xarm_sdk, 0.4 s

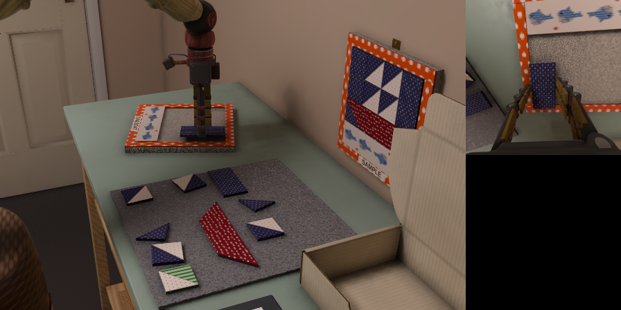R 625 340 54, -1 -5 -100, 31 95 -5, 56. Base. Camera 271 -937 653, 29 84 -46, 95 -32 0
arm.set_servo_cartesian([625.4, 339.6, 53.8, -177.3, 0.1, 161.9])
arm.set_gripper_position(363)
base.move(0.0, 0.0, 0.0)

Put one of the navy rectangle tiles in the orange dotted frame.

arm.set_servo_cartesian([625.4, 340.1, 43.6, -177.3, 0.2, 161.9])
arm.set_gripper_position(341)
